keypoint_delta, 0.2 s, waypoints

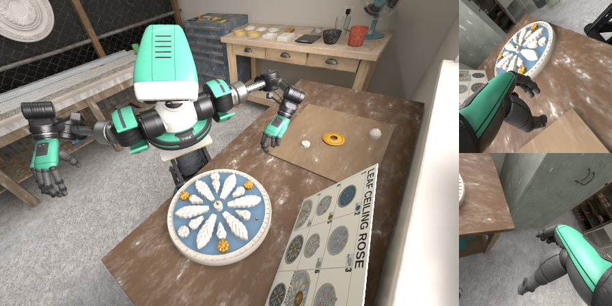R -566 465 437, 1 100 2, 10 2 -99, 96, tips 15 -12 123, 21 106 124, 4 107 126, -12 107 121, -28 104 102. L 118 597 671, 0 100 1, 74 0 67, 46, tips 15 -16 124, 24 -77 126, 6 -77 125, -10 -40 66, -22 -39 60. Base. Camera 1486, -7 68 73, 99 10 0

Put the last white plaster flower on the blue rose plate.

R500501500t500500500i500500500m500500500r500500500l500499500 L549501520495500507506501497t500501500i500501500m500501500r500500500l500500500 B500500500
